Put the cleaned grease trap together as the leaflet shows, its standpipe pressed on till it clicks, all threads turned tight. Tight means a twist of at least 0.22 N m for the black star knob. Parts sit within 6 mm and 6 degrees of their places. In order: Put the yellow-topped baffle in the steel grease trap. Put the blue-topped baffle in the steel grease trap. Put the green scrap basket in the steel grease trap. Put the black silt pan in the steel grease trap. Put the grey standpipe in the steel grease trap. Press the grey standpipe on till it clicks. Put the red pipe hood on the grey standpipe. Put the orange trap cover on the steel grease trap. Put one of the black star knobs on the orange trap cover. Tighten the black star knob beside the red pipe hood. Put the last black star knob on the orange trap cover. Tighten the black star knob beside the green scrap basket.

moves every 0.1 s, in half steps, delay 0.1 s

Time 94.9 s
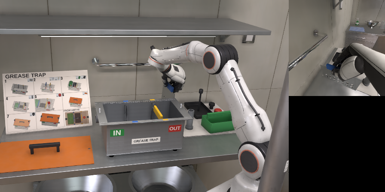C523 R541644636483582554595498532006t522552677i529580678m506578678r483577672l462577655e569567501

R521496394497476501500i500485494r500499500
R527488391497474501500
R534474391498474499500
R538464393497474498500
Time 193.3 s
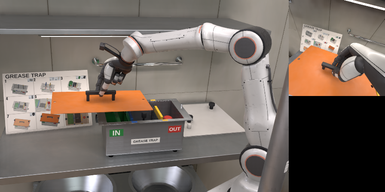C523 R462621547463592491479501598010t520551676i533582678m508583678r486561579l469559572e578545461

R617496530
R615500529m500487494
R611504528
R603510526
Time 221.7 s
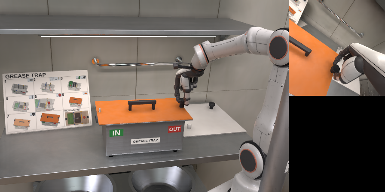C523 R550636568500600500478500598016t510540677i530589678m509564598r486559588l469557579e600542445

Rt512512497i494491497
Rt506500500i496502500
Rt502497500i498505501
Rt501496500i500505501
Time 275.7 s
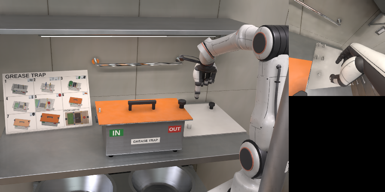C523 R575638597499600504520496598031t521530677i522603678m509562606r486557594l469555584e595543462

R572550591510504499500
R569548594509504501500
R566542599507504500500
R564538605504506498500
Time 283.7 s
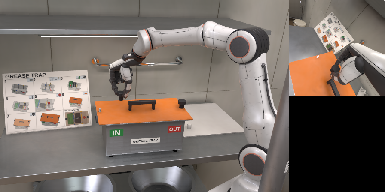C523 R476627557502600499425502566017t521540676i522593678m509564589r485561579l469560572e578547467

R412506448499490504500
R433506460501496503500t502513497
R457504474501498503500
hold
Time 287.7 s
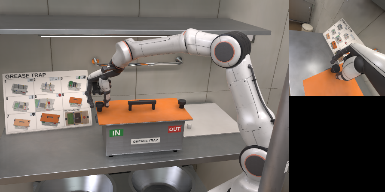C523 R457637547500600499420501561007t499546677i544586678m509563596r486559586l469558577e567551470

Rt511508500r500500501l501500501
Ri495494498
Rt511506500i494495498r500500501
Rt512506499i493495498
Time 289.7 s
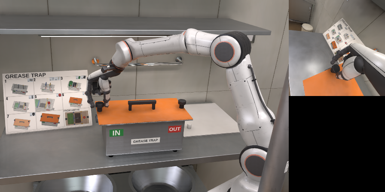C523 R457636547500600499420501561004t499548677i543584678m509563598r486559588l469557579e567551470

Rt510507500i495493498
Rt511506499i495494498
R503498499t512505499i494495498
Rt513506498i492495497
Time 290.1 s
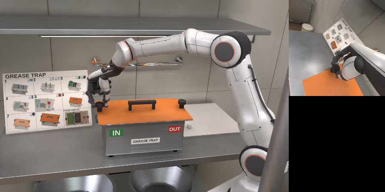C523 R457636547500600499420501561006t502547677i540584678m509563598r486559588l469557579e567551470

Rt514506498i491495497
Rt515507498i491494497
Rt515509497i491493497
Rt514510497i493491497
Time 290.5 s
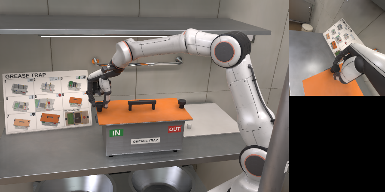C523 R457637547500600499420501561015t511541677i530590678m509563598r486559588l469557579e567551470

Rt512512497i495490497
Rt505499500i496502500
Rt503496500i499505500
Rt501496500
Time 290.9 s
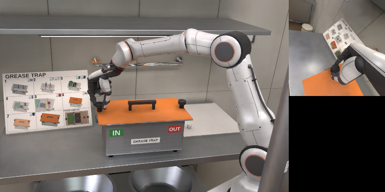C523 R457637547500600499420501561020t521538677i522594678m509563598r486559588l469557579e568551470

Rt494498500i507502500
Rt485503500i515497500
Rt479509500i519492500
Rt482511500i516490500
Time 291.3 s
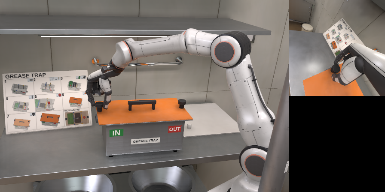C523 R457637547500600499420501561021t511537677i533595678m509563598r486559588l469557579e567551470

Rt493511499i507490499
Rt504511499i498489498
Rt509512499i493488498
Rt511507500i494492498
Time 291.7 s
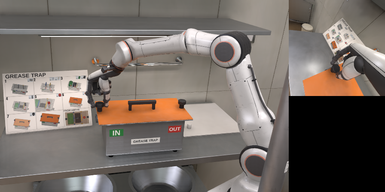C523 R457637547500600499420501561003t500549676i542582677m509563598r486559588l469557579e567551470

Ri495494498
Rt512506499i494495497
Rt513506499i493495498
Rt514506498i491495497
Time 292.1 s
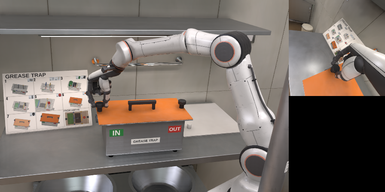C523 R457637547500600499420501561007t503546677i539585678m509563598r486559588l469557579e567551470

Rt515507498i491495497
Rt515508497i490494497
Rt514510497i491492497
Rt512511497i493491497
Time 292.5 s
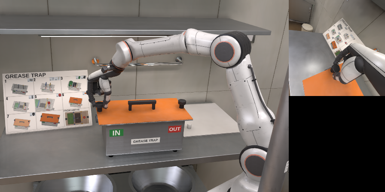C523 R457637547500600499420501561016t514540677i528591678m509563598r486559588l469557579e567551470

Rt506500500i495501500
Rt504497499i499504500
Rt502496499i500505500
Rt497497500i504503500
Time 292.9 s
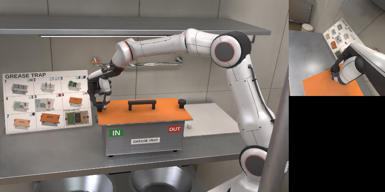C523 R457637547500600499420501561020t521538676i522595678m509563598r486559588l469557579e568551470

Rt488500500i512499500
Rt481506500i518494500
Rt480511500i518490500
Rt488511500i510490500
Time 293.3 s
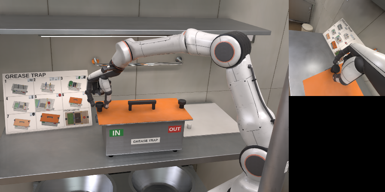C523 R457637547500600499420501561018t506539676i537593678m509563598r486559588l469557579e567551470

Rt499511500i501489499
Rt508512499i495488497
Rt510511499i494489497
Rt511507500i495494498
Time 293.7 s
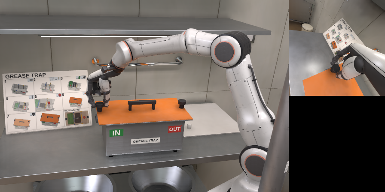C523 R457637547500600499420501561002t500549676i542582678m509563598r486559588l469557579e567551470

Rt511506500i494495498
Rt513505499i493495497
Rt514506498i492495497
Rt515506498i491495497
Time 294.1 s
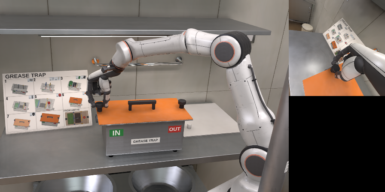C523 R457637547500600499420501561008t504545677i538586678m509563598r486559588l469557579e567551470

Rt515507498i490494498
Rt515509497i491493497
Rt513511497i492491497
Rt511512497
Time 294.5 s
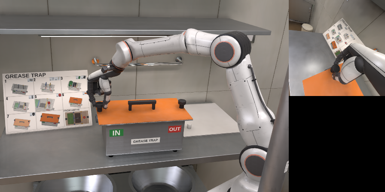C523 R457637547500600499420501561016t516540677i526592678m509563598r486559588l469557579e567551470

Rt504499500i497502500
Rt502496499i499505500
Rt499496499i502504500
Rt492498500i509501500
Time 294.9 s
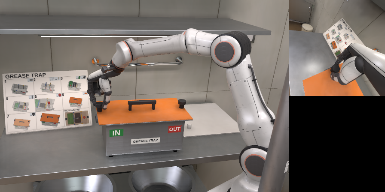C523 R457637547500600499420501561021t521537676i522596678m509563598r486559588l469557579e568551470

Rt483504500i516496500
Rt480509500i519491500
Rt485511500i514490500
Rt495511500i505490499
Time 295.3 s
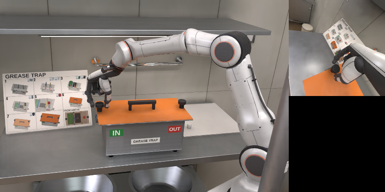C523 R457637547500600499420501561015t502541676i541591678m509563598r486559588l469557579e567551470

Rt505512500i497489498
Rt509512499i493489497
Rt510508500i494493499
Rt510506499i494494498
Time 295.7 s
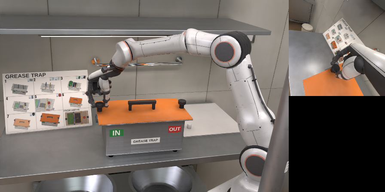C523 R457637547500600499420501561003t500549677i541582678m509563598r486559588l469557579e567551470

Rt512506499i494495498
Rt513506498i493495497
Rt514507498i492495497
Rt515508498i491495497
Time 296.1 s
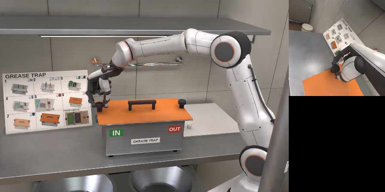C523 R457637547500600499420501561011t507543677i535587678m509563598r486559588l469557579e567551470

Rt515509497i491493497
Rt514510497i492492497
Rt512511497i494490497
Rt506500500i496502500
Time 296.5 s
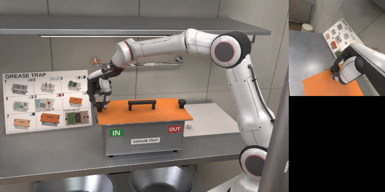C523 R457637547500600499420500561017t517539677i525592678m509563598r486559588l469557579e567551470

Rt503497499i498504500
Rt501496499i500505500
Rt495497500i505502500
Rt486501500i513498500
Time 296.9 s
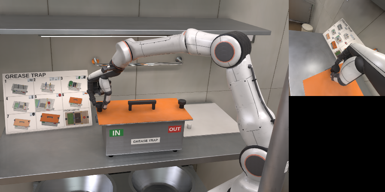C523 R457636547500600499420501561022t521536676i522596678m509563598r486559588l469557579e567551470

Rt480508500i519493500
Rt481511500i517490500
Rt491511500i509490500
Rt501511500i499489499
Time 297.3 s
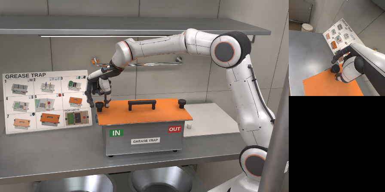C523 R457637547500600499420501561012t499543677i543589678m509563598r486559588l469557579e567551470

Rt509512499i494488497
Rt511508500i494491498
Ri495494498
Rt511506500i494495498
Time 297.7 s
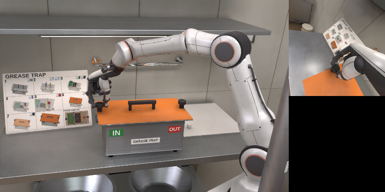C523 R457637547500600499420501561004t501548677i541582678m509563598r486559588l469557579e567551470

Rt512506499i493495497
Rt514506498i492495497
Rt515506498i491495497
Rt515508497i490494497
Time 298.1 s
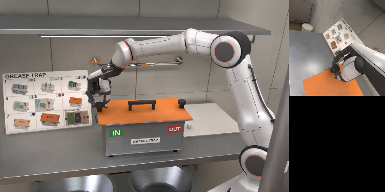C523 R457637547500600499420501561011t507543677i535588678m509563598r486559588l469557579e567551470

Rt515509497i491492497
Rt513511497i493491497
Rt507500500i495501500
Rt504498500i498503500
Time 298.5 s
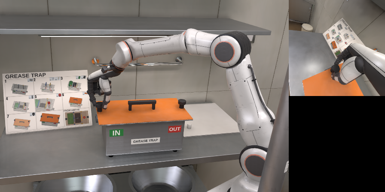C523 R457637547500600499420501561017t519539677i523592678m509563598r486559588l469557579e567551470

Rt502496500i499505500
Rt498497499i503503499
R503500499t490500500i510500500
Rt482505500i517495500
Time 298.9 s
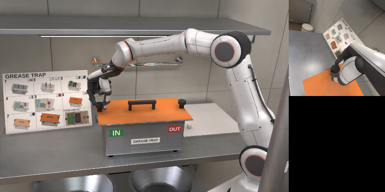C523 R457637547500600499420501561023t518536677i526597678m509563598r486559588l469557579e567551470

Rt479510500i518491500
Rt486511500i512490500
Rt497511499i503490499
Rt507512499i496489498
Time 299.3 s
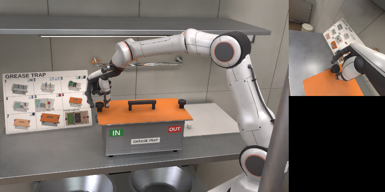C523 R457637547500600499420501561009t498545677i544587678m509563598r486559588l469557579e567551470

Rt510512499i493488497
Rt511507500i495493498
Rt511506500i495494498
Rt512505499i493495498
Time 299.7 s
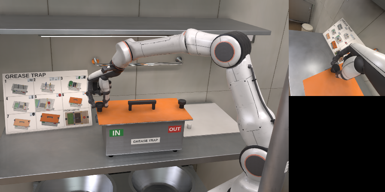C523 R457637547500600499420501561003t501548677i541583678m509563598r486559588l469557579e567551470

Rt513505498i492496497
Rt515506498i491495497
Rt515507498i491494497
Rt515509497i491493497
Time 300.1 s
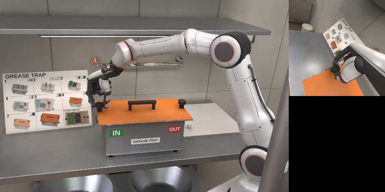C523 R457637547500600499420501561012t509542677i533589678m509563598r486559588l469557579e567551470

Rt514510497i492492497
Rt512512497i495490497
Rt505499500i496502500
Rt503496499i499505500
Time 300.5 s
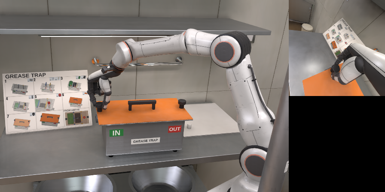C523 R457637547500600499420500561017t520539677i523592678m509563598r486559588l469557579e567551470

Rt500496500
Rt493498500i507502500
Rt485503500i515497500
Rt480509500i520492500
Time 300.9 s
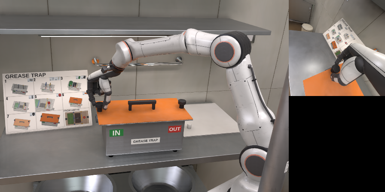C523 R457637547500600499420501561023t517535677i526597678m509563598r486559588l469557579e567551470

Rt483511500i516490500
Rt493511500i507490500
Rt503511499i497489498
Rt509512499i493488497
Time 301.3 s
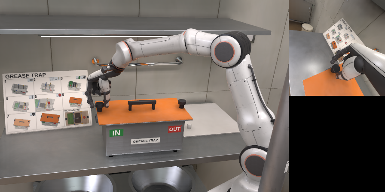C523 R457637547500600499420501561006t499547677i544585678m509563598r486559588l469557579e567551470

Rt511507500i494492498
Ri495494498
Rt512506500i494495498
Rt512506498i492495497
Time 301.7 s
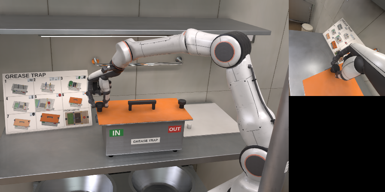C523 R457637547500600499420501561005t502547677i540584678m509563598r486559588l469557579e567551470

Rt514506498i491495497
Rt515507497i491494497
Rt515508497i491493497
Rt514510497i492492497
